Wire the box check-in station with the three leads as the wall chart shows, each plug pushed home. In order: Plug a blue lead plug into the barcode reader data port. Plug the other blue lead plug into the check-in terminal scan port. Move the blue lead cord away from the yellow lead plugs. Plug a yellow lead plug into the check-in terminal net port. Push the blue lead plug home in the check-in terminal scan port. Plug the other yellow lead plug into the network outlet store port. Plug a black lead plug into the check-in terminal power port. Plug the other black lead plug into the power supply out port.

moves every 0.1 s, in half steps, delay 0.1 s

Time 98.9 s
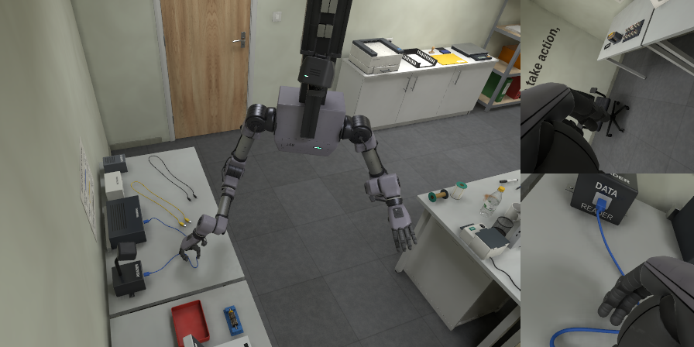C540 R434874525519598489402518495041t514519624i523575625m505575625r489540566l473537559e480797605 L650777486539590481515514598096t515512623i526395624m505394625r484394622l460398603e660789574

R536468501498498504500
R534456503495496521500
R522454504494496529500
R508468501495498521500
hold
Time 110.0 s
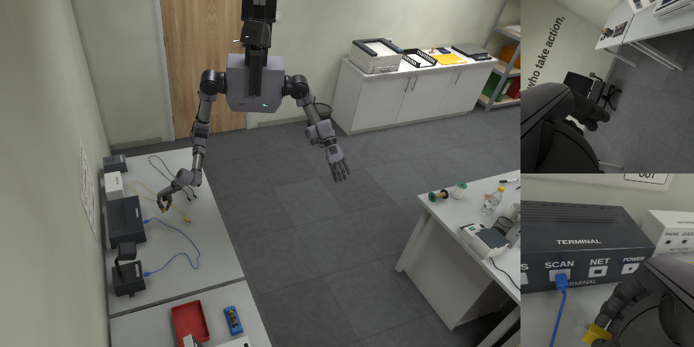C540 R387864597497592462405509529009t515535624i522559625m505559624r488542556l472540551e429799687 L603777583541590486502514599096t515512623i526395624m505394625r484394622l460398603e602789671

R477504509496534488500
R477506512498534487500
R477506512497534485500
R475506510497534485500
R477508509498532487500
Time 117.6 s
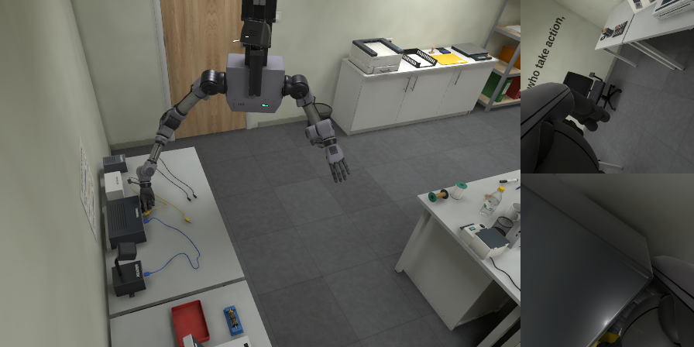C540 R360873597524526406488596523011t509534624i522560626m505560626r488543555l472540551e389780684 L603777583541590486502514599096t515512623i526395624m505394625r484394622l460398603e602789671

R500494503517500507500i500501499m500501499
R501490512521500509500t500497499i500504499m500504499
R505484521527500513500t501496500i500505500m500504500
R513470525527500517500t501497500i500503500m500502500
R523462525526498523500t501496501i500503501m500503501r500499502l500499502
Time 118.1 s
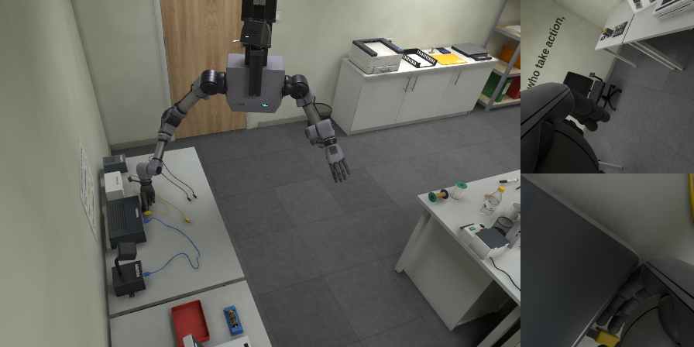C540 R360871601522546414481589542018t510531623i522564625m505564625r488543555l472540551e390779689 L603777583541590486502514599096t515512623i526395624m505394625r484394622l460398603e602789671

R529466519523494525500t503495501i500504500m500504500r500497506l500499504
R530478510519488523500t504495501m500503500r500497506l501498505
R531482505519484523500r500498506l500499505
R530486503519484523500r500500505l500499504
R527488500521488522500r500500504l500500503
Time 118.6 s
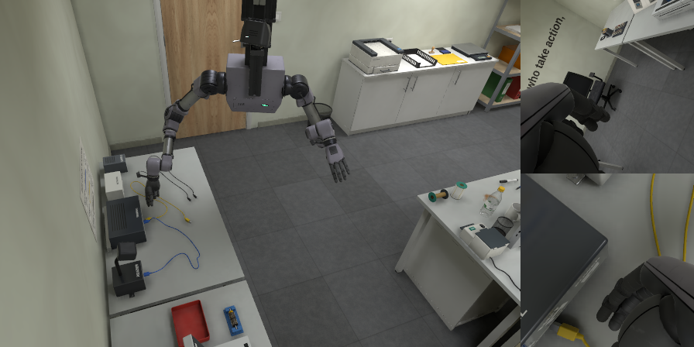C540 R368864605517566427458572556027t514526624i522568625m505568625r489540563l473538557e391778697 L603777583541590486502514599096t515512623i526395624m505394625r484394622l460398603e602789671

R524492495524492522500t501500500
R520494493525494524500
R519496491525496524500
R516498491526498523500
R516498491526498523500
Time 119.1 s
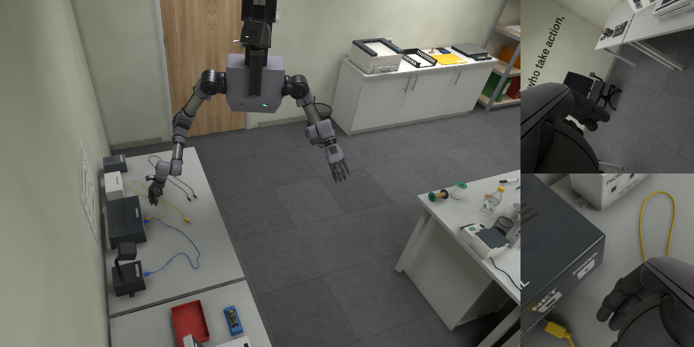C540 R373863605505583444442548566028t515525624i522568625m505568625r489540566l473538559e402788692 L603777583541590486502514599096t515512623i526395624m505394625r484394622l460398603e602789671

R517496490526498523500
R517498493525498521500
R511500495516500515500
hold
hold
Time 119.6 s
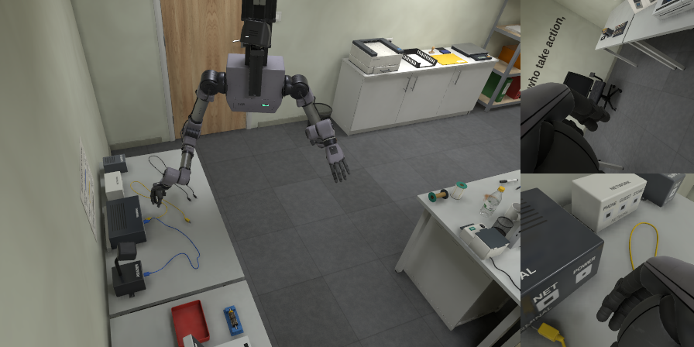C540 R375862603491592461435524572028t515525624i522568625m505568625r489540566l473538559e416796681 L603777582541590486502514599096t515512623i526395624m505394625r484394622l460398603e602789671

hold
hold
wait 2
R502500499
hold
hold
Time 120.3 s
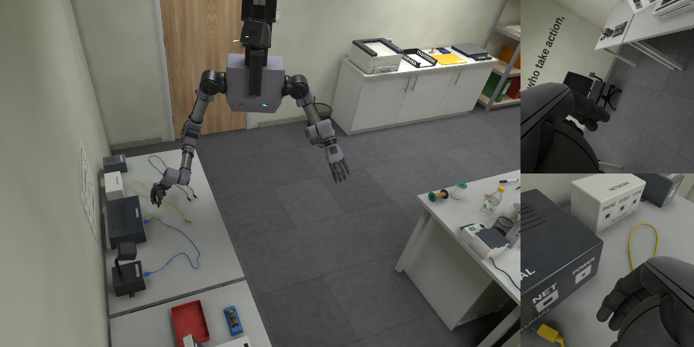C540 R375863603491592461435524572028t515525624i522568625m505568625r489540566l473538559e417796681 L603777583541590486502514599096t515512623i526395624m505394625r484394622l460398603e602789671

hold
R501500502 B501500500
R502500506 B503499500
R504500512 B506498500
R506500518 B509497500
R508500521 B511496500
R509500523 B512495500
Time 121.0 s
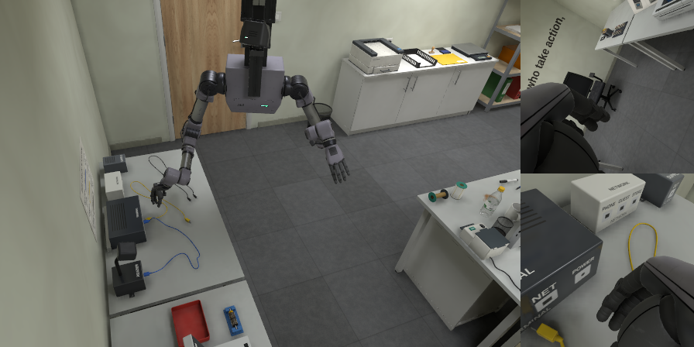C540 R376863604491592461435524572028t515525624i522568625m505568625r489540566l473538559e416796681 L602777580541590486502514599096t515512623i526395624m505394625r484394622l460398603e602789669

R509500526 B513495500
R509500526 B513495500
R510500527 B513495500
R508500521 B512496500
R506500518 B510497500
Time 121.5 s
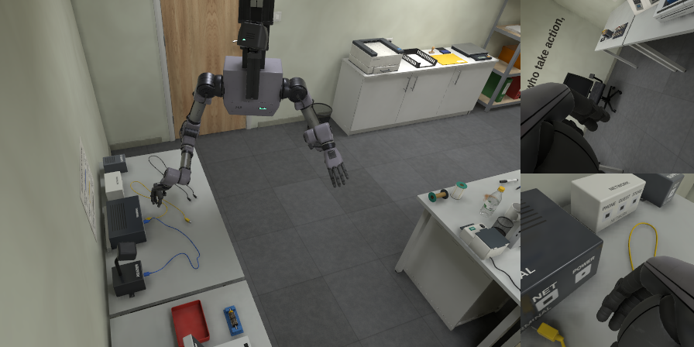C540 R376863603491592461435524572028t515525624i522568625m505568625r489540566l473538559e414795682 L600777574541590486502514599096t515512623i526395624m505394625r484394622l460398603e599789663

R505500511 B507498500
R503502510 B503498500
hold
hold
hold
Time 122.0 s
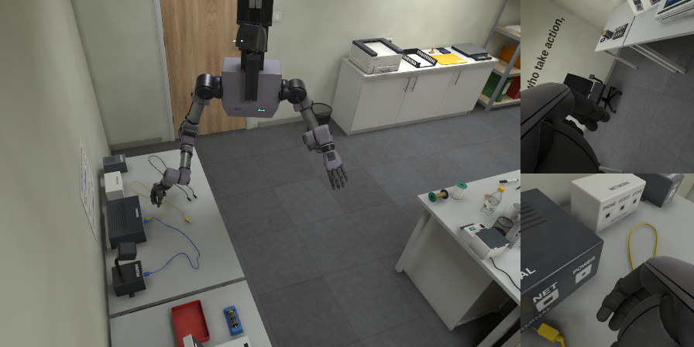C540 R375863603491592461435524572028t515525624i522568625m505568625r489540566l473538559e413795681 L598777570541590486502514599096t515512623i526395624m505394625r484394622l460398603e598789659

hold
hold
hold
R486514481512504499500t500502500i500497500m500497500
R470528462522510496500t500504500i500496500m500496500
R461532447528512494500i500496500
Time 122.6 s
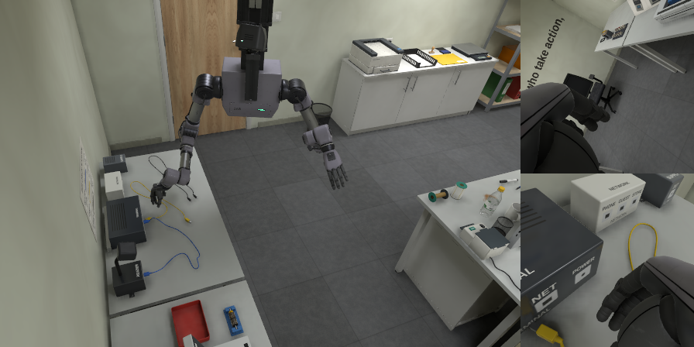C540 R374864603491593464436522573027t515526624i522568625m505567625r489540566l473538559e413795678 L598777571541590487502514599096t515512623i526395624m505394625r484394622l460398603e598789659

R462534451531512495500t500501500i500501500m500501500
R471542464525508497500t500505499i500498499m500498499r500500499l500500499
R482548476513506498500t500501500i500499500m500499500r500500501l500500501
R490544490507502500500t500502500r500500499l500499500
R495532496t501506498i500497499m500497499r500500498l500500498
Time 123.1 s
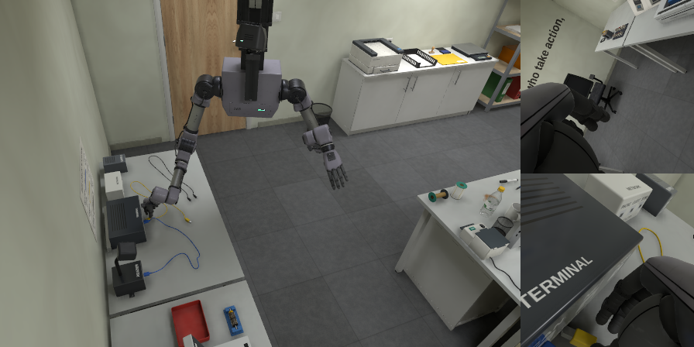C540 R366875592493599485443508582018t515531624i522564625m505564624r489540566l473538559e414796649 L598777570541590486502514599096t515512623i526395624m505394625r484394622l460398603e598789659

R499516498t500499501i500500501m500500501r500500501l500501500
R500506500t500501500i500499500m500499500r500500501l500500501
Rt500505499i500498499m500498499r500500499l500500499
Rt500500501i500498500m500499500r500500501l500500501
Rt500501501i500498501m500497501r500500501
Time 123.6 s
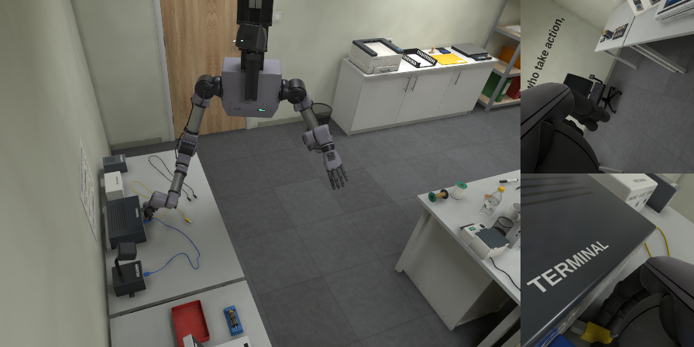C540 R365879592493599487443507582013t515534623i522562625m505562624r489540565l473538559e416796644 L598777571541590486502514599096t515512623i526395624m505394625r484394622l460398603e598789659

Rt500496501i500498501l500500501
Rt500497500i500495500m500496500
Ri499494500m500495500
Ri499494500m500495500
Ri499494500m500495500
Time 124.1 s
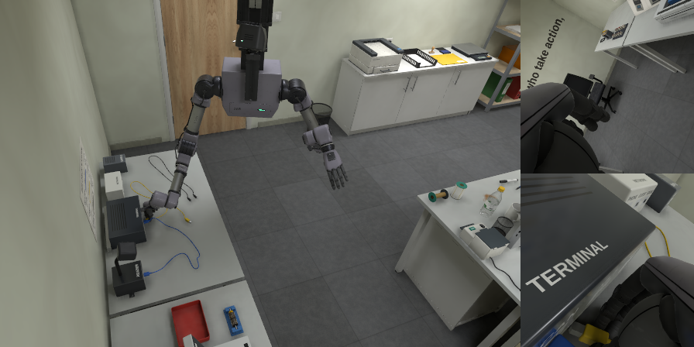C540 R365879592493599486443507582012t515531624i521557626m505557625r489540566l473538559e416796645 L598777571541590486502514599096t515512623i526395624m505394625r484394622l460398603e598789659

Rt500502500i500498500
Rt501508498i500497498m500498498r500500499
Rt501514496i500495497m500497497r500500497l500500497
Rt501517495i499493497m500495497
Rr500500497
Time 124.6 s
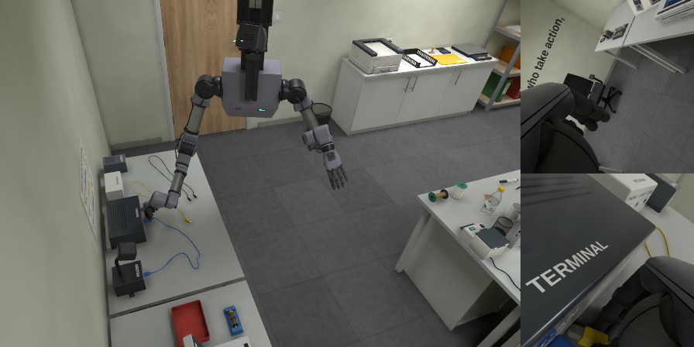C540 R365879592493599486443507582008t515531624i521554625m505554625r489540565l473538559e416796645 L598777571541590486502514599096t515512623i526395624m505394625r484394622l460398603e598789659

Rt502514496i499491497r500500497l500500498
Rm500493497r500500497l500500498
Rr500500497l500500498
R504498502m500494497r500500497l500500498
R515492514500498500500
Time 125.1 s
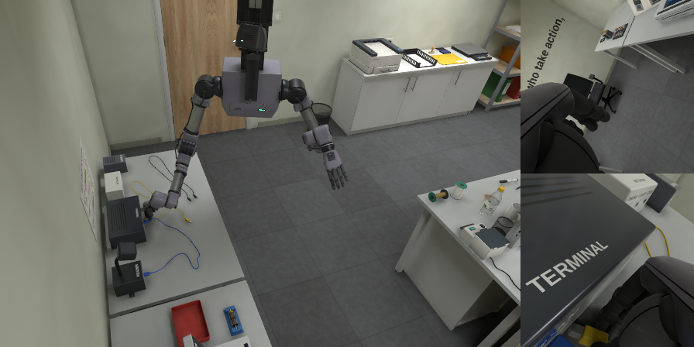C540 R365879592492599486443507582007t515532624i521555626m505554625r489540560l473538555e416796645 L598777571541590486502514599096t515512623i526395624m505394625r484394622l460398603e598789659

R528488529500494500500r500501497l500501498
R541490542500484500500
R547494548500476500500
R551496550500470500500r500502499l500501499
R546498546500472500500
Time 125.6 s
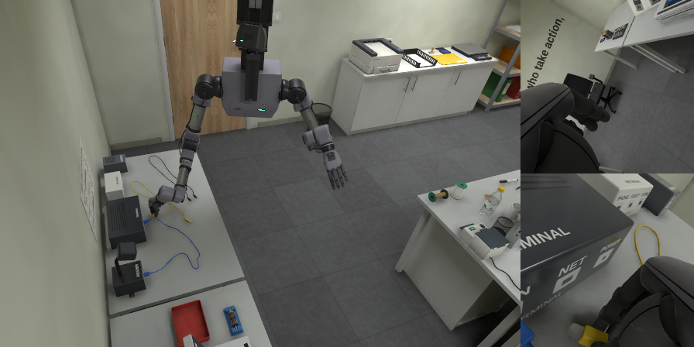C540 R373877600494599486435507575007t515532624i521555626m505554625r488541557l473539552e419798659 L598777571541590486502514599096t515512623i526395624m505394625r484394622l460398603e598789659

R535508534500480500500
R520518518499488498500
R509514506499494498500
hold
hold
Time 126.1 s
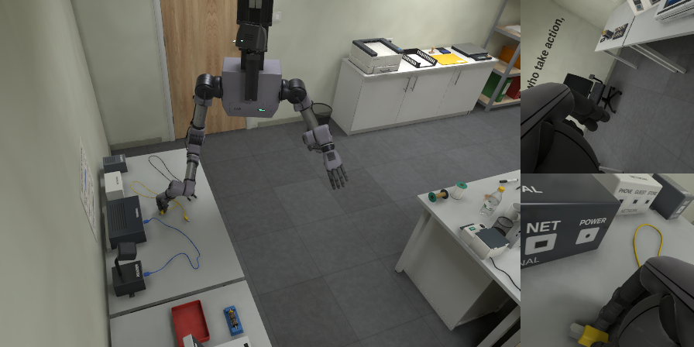C540 R381879607497599485423507564007t515532624i521555626m505554625r488543556l472539552e423799671 L598777570541590486502514599096t515512623i526395624m505394625r484394622l460398603e598789659

R499500498
Rt501510497i499493497m500496498l500501499
Rt500503499i500498499m500499499l500500499
Rt500499500i500501500m500501500l500499500
Rl500499501
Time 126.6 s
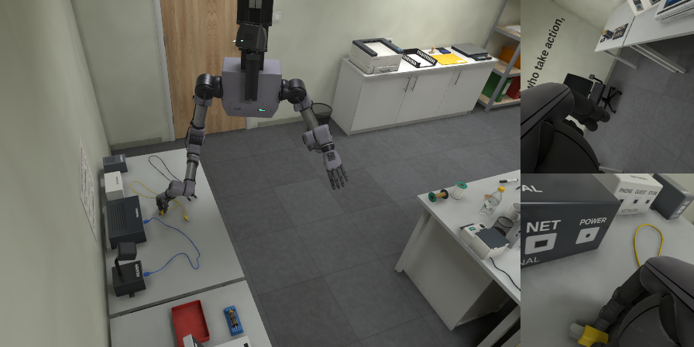C540 R381879607497599485423507564009t515531624i521555626m505555625r488543556l472540551e423799671 L598777571541590486502514599096t515512623i526395624m505394625r484394622l460398603e598789659

Ri500501500m500501500
Rt500499500i500501500m500501500
Rt500497500i500503500m500503500
Rt500495500i501506500m500508500r500499503l500500502
Ri501508500r500499505l500499505
Rt500499500r500499505
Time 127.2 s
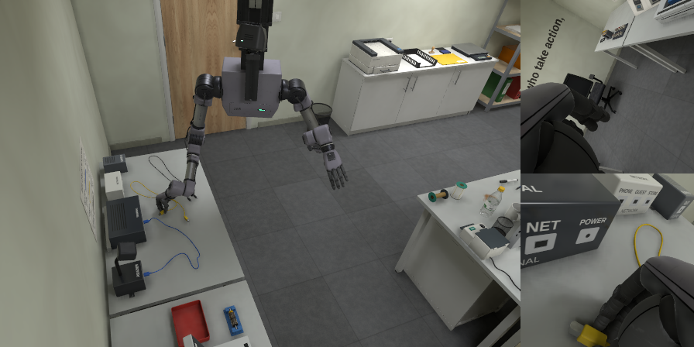C540 R381879607497599485423507564017t515528624i522559626m505559625r488543556l473539552e423799671 L598777571541590486502514599096t515512623i526395624m505394625r484394622l460398603e598789659

Rt500501500i500503499r500499505l500499504
Rt500503500r500499505l500499503
R500496500t500503500r500499504
R500482500501500502500
R503470500502500503500l500500501
